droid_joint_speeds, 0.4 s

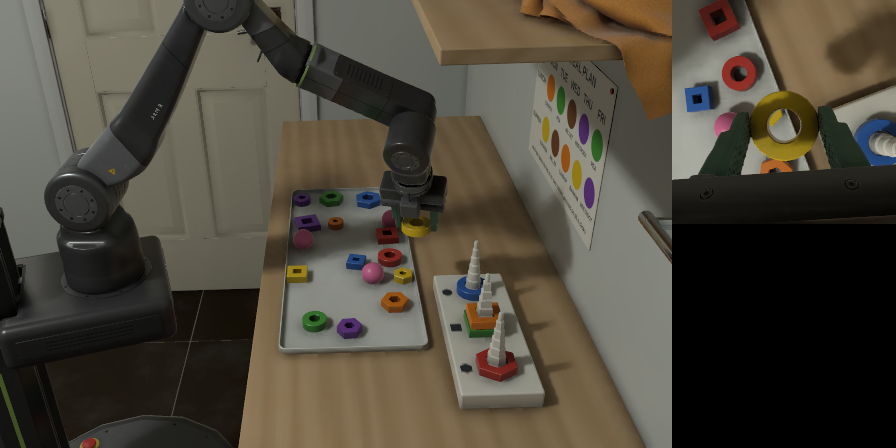R joints 20 46 70 30 61 -90, 629 -157 947, 24 38 -89, 84 -55 -1, 55. Torso joints 463. Base. Camera 154 -1232 1619, 25 83 -50, 95 -30 -3

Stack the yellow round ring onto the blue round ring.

[0.17, 0.30, -0.77, -0.10, 0.45, 0.17, 0.63, 0.000, 0.000, 0.000, 0.000]
